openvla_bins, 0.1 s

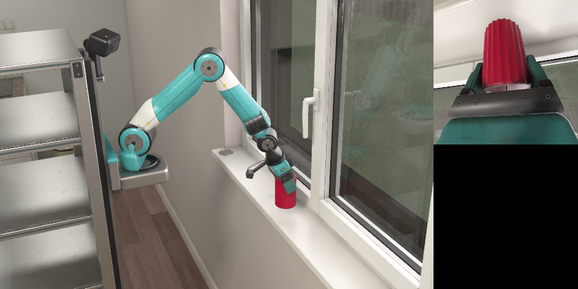R 240 135 1812, 40 80 45, -28 -36 89, 72. Camera 951, -4 -92 -38

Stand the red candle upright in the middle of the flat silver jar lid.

121 121 145 128 124 126 179
